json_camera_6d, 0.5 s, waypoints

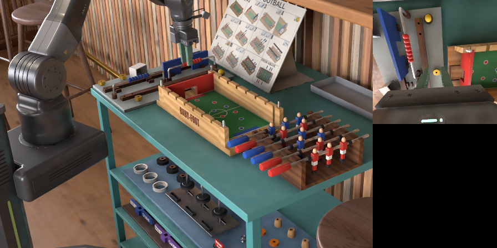R 2 -219 2136, 11 88 47, 51 35 -78, 28. Base. Camera 897, -7 -88 -46
{"arm": {"position": [0.002, -0.219, 2.136], "rotation": [0.851, -0.323, 0.414, 0.515, 0.354, -0.781], "gripper": 0.028}, "base": [0.000, 0.000, 0.000]}

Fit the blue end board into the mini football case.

{"arm": {"position": [-0.006, -0.268, 2.256], "rotation": [0.855, -0.292, 0.429, 0.515, 0.364, -0.776], "gripper": 0.028}, "base": [0.000, 0.000, 0.000]}
